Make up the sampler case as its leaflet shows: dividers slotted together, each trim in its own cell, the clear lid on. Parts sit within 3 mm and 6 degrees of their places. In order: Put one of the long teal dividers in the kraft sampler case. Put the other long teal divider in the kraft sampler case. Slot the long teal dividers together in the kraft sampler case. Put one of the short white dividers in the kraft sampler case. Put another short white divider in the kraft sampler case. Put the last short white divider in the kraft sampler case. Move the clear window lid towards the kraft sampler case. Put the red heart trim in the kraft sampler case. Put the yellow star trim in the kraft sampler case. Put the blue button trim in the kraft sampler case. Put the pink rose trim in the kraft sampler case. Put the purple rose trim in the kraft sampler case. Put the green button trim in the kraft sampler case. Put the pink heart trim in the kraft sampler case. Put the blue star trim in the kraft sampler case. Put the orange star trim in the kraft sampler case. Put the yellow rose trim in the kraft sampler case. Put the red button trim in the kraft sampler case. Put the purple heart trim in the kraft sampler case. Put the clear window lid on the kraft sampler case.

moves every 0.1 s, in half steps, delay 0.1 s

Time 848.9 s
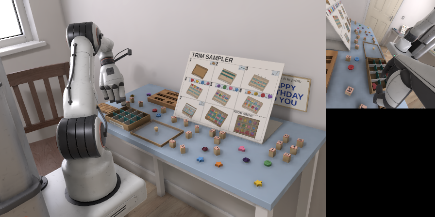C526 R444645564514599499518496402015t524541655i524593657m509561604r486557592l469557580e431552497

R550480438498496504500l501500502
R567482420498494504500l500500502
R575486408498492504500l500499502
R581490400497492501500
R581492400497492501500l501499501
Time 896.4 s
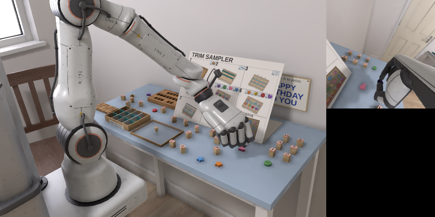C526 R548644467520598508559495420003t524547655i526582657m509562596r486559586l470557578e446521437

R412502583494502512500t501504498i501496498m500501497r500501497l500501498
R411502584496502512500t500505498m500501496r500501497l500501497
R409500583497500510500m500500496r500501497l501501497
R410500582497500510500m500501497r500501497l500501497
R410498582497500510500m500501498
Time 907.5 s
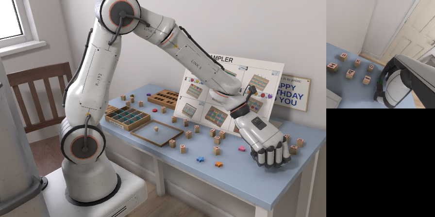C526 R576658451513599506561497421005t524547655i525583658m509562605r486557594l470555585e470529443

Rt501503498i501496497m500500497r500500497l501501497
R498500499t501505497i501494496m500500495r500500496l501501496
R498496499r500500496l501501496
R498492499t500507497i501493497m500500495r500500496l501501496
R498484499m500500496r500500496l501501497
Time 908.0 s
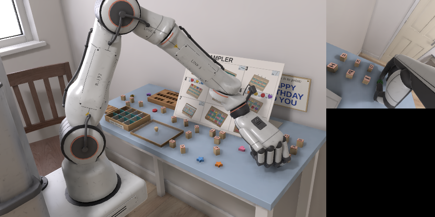C526 R576657451513599506561497421005t524546655i525583657m509562599r486557589l470557580e470529443

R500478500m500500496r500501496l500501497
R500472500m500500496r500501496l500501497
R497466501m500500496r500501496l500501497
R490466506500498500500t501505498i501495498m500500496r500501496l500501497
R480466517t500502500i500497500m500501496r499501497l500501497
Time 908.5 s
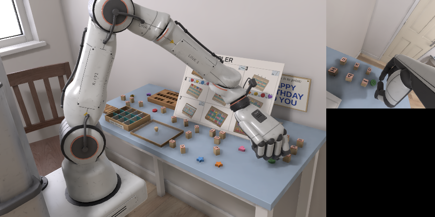C526 R575650452513599506561497421000t525553652i527576654m509562592r486558582l470558574e465526441

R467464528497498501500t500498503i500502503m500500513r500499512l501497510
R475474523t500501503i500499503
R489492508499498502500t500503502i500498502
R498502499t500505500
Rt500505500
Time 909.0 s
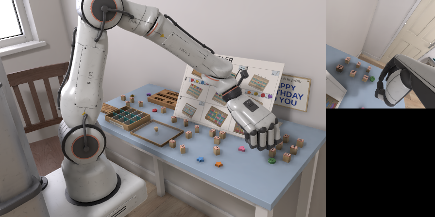C526 R570645455513599505562496422000t525555655i527575657m509562605r486557594l470555584e460525441

Rt500501499i500498499
R503500495498496504500t500498499i500501499
R510502489494490508500t500491501i499509499
R518520482495484504500t500487501i498516500
R523544478501482498500t500487501i498515500
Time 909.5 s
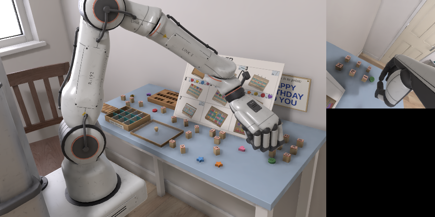C526 R573647453509600503568496427003t525548656i526584657m509562605r486557594l470555584e463525441

R515552481505486496500
R507538490508492493500t500497499
R502520496
R499506497
R498500499
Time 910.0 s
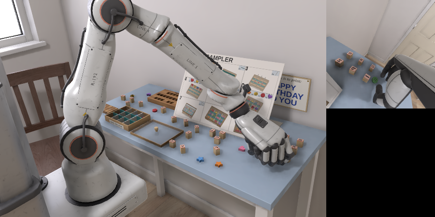C526 R575656451511599508573497431015t525541655i524592657m509562605r486557594l470555584e467527440

hold
hold
R500486500497500501500
R503472504494500503500
R512474511
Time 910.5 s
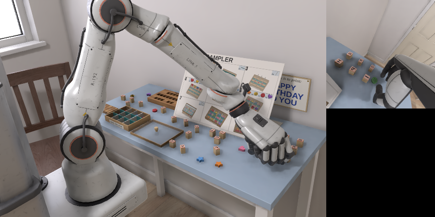C526 R576652452511599505573496431015t525541655i524592657m509562605r486557594l470555584e466526440

R521492516500502500500
R520512513501504498500
R511524508505502496500
R503520504
R500506500504500497500
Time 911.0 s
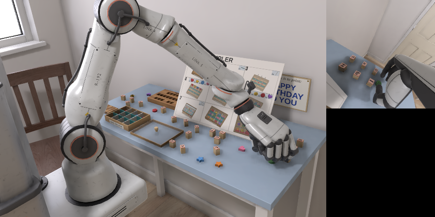C526 R580656454512599507571496430015t525541655i524592657m509562605r486557594l470555584e470529442

hold
hold
hold
R498502499
R499508497
R499510497
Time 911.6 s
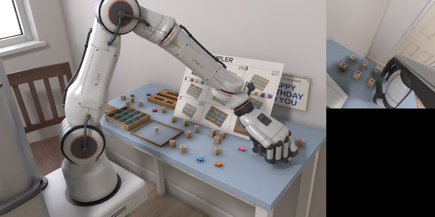C526 R580657454513599508572496430015t525541655i524592657m509562605r486557594l470555584e471529442

R499510497
R498510499
R498510499500502500500
R498506499
R500506500
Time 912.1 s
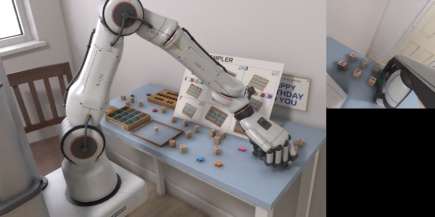C526 R580659454513599508571496429015t525541655i524592657m509562605r486557594l470555584e472530443

hold
R498498499
hold
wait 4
R500492500t500504500i500497500
R499488502t500507500i501495500
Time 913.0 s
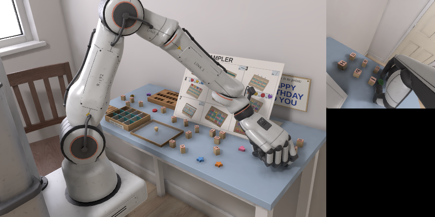C526 R580659454512599508571496430015t525541654i524592657m509562605r486557594l470555584e472530443

R497490501t500506500i501495500
Rt500503500i501495500
Ri500495500
Rt500501500i500495500
Rt500498500i500498500
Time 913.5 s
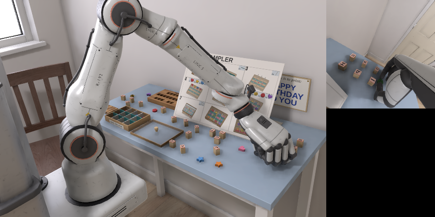C526 R580658454513599508571496430005t525547655i525585657m509562605r486557594l470555584e471529442

Rt500500499i500498499m500500499r499500499
Rt500503498i500497497m500500496r499500496l500501497
Rt500507498i501493497m500499495r500500496l501500496
R500496500m500500495r500500496l501501496
R500492500t501507498i501494498m500500495r500500496l501501496
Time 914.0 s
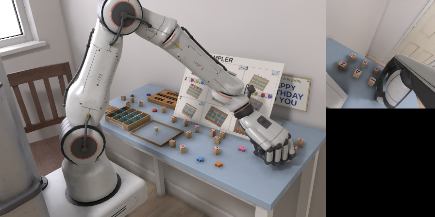C526 R580658454512599508571496430005t524546655i525584657m509561601r486557590l470556581e471529442

R498484499m500500496r500500496
R498480499m500500496r500501496l500501497
R498486499m500500496r500501496l500501497
Rm500500496r500501496l500501497
Rt501507497m500500496r500501496l500501497
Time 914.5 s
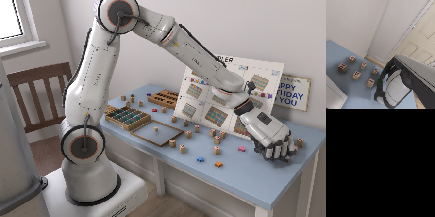C526 R580655454513599508571496430005t524547655i525583657m509562594r486558584l470558576e470528442

hold
R500496500m500502498r499502498l500501498
R500484500
R499472502
R495464506m500501499r500502499
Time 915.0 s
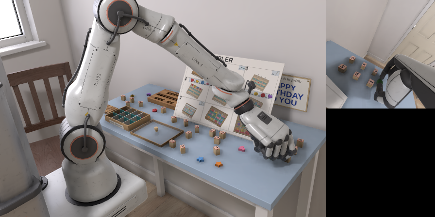C526 R580653454513599508571496429006t524547655i525583657m509564590r486560580l469559573e468528441

R486462510
R466460523
R447462538498498499500
R427470554497496501500
R409482566
